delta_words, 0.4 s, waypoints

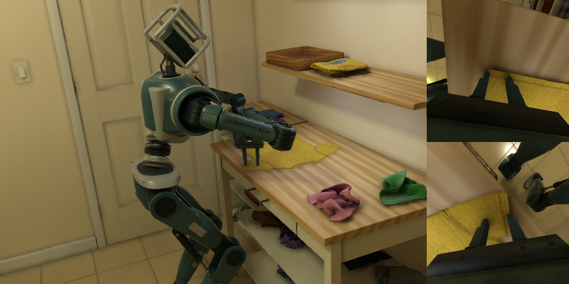R 94 729 1748, 0 100 -1, -98 0 19, 40. L 62 726 2003, 0 100 0, 94 0 34, 36. Base. Camera 1524, -3 33 94, 100 9 0

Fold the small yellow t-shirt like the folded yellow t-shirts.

R down 3 tipaway 0 L down 6
